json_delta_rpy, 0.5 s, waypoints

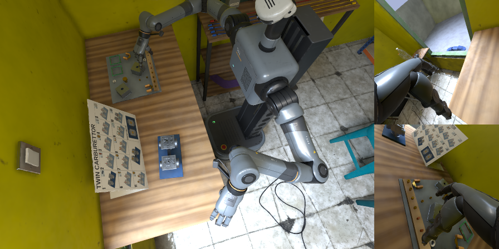R 549 -366 103, 1 -1 -100, 78 63 0, 71, tips 17 -13 122, 29 105 124, 6 44 79, -13 39 70. L 423 509 239, 1 0 -100, -64 -77 0, 96, tips 17 13 122, 29 -106 123, 6 -107 125, -18 -107 121. Base. Camera 523 502 1064, -8 -38 -92, -96 29 -3

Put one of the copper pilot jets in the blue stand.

{"right": {"position": {"x": -0.3, "y": -1.6, "z": -24.7}, "rotation": {"roll": 0.6, "pitch": 0.9, "yaw": -0.5}, "grip": 0.48, "thumb": {"thumb_x": 0.1, "thumb_y": 16.3, "thumb_z": 1.2}, "index": {"index_x": -1.9, "index_y": -21.5, "index_z": 1.3}, "middle": {"middle_x": 0.0, "middle_y": -0.5, "middle_z": -3.7}, "ring": {"ring_x": 0.0, "ring_y": 1.0, "ring_z": -4.0}}, "left": {"position": {"x": 0.1, "y": 0.0, "z": -0.2}}}
